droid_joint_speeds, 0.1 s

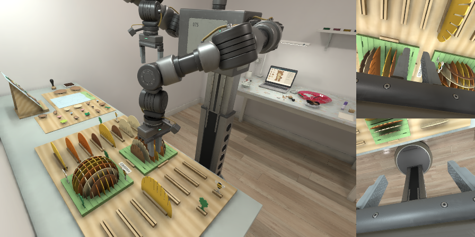R joints 120 19 -94 133 -74 24 -154, 368 -118 406, 0 0 -100, 0 -100 0, 110. L joints 91 13 -116 79 -65 6 66, 573 144 162, 0 0 -100, 100 0 0, 22. Torso joints 913. Base. Camera 913 555 613, -65 -58 -50, -69 72 5

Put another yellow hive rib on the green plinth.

[0.00, 0.02, 0.00, 0.02, 0.00, 0.00, 0.01, 0.00, -0.03, 0.18, -0.13, -0.41, 0.08, 0.18, -0.53, 0.80, 0.000, 0.000, 0.000, 0.00]
